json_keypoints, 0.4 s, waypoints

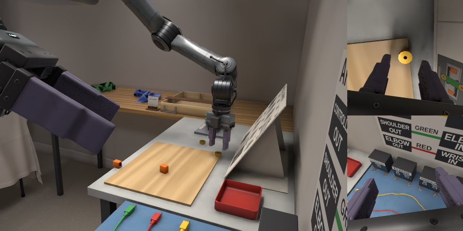R 374 -435 1178, 79 27 -55, 38 -92 9, 94. L 459 288 877, 0 0 -100, 90 -44 0, 47. Base. Camera 506 -677 1263, -22 94 -28, 97 23 3
{"right": {"points": [279.1, -467.3, 1243.8, 352.6, -382.3, 1173.0, 395.3, -487.6, 1182.9]}, "left": {"points": [458.9, 287.8, 997.0, 489.3, 273.1, 877.1, 429.2, 302.4, 876.9]}, "base": [0.0, 0.0, 0.000]}

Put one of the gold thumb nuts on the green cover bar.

{"right": {"points": [278.9, -467.2, 1243.5, 352.4, -382.2, 1172.7, 395.2, -487.4, 1182.5]}, "left": {"points": [460.5, 290.3, 965.5, 491.1, 276.2, 845.6, 430.3, 303.9, 845.4]}}
